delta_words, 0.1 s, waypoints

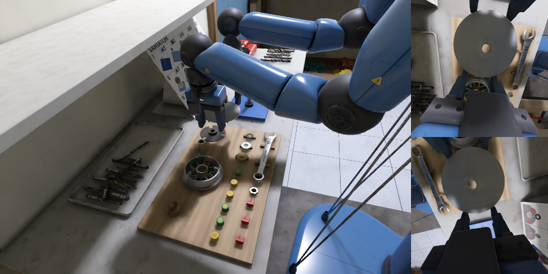R 36 418 701, -7 99 -14, -90 0 43, 50. L -20 420 582, 7 99 14, 90 0 -43, 51. Base. Camera 544, -6 62 78, 100 9 0

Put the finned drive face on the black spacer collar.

R left 3 up 1 near 5 tipnear 1 tipleft 1 close 1 L right 1 up 1 away 4 tipaway 1 close 1 B500499500
